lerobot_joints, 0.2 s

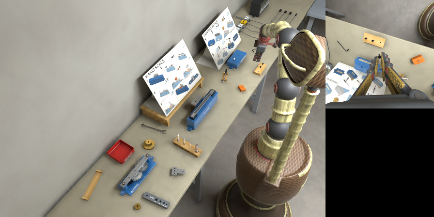R joints 63 18 16 90 1 41 -78, 334 -596 159, 13 -23 -97, -22 94 -25, 8. Torso joints 168. Base. Camera 13 1050 1472, 38 -54 -75, -86 -51 -7
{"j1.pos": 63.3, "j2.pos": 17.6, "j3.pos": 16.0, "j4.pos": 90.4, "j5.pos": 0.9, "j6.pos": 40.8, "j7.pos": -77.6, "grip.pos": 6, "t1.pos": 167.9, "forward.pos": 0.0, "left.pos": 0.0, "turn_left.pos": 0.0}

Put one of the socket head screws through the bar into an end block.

{"j1.pos": 60.1, "j2.pos": 10.1, "j3.pos": 17.9, "j4.pos": 97.6, "j5.pos": 3.0, "j6.pos": 35.0, "j7.pos": -94.5, "grip.pos": 0, "t1.pos": 167.7, "forward.pos": 0.0, "left.pos": 0.1, "turn_left.pos": 0.0}
